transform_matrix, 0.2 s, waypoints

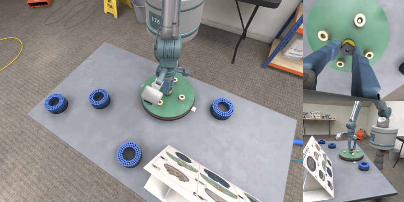R 497 243 82, 0 0 -100, 98 18 0, 35. Base. Camera 871 437 694, -41 -31 -86, -54 84 -5
matrix: -0.176 0.984 0.003 0.497 0.984 0.176 0.004 0.243 0.003 0.003 -1.000 0.082; gripper: 0.035
base: 0.000 0.000 0.000

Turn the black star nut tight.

matrix: 0.668 0.744 0.004 0.493 0.744 -0.668 -0.001 0.230 0.002 0.003 -1.000 0.082; gripper: 0.000
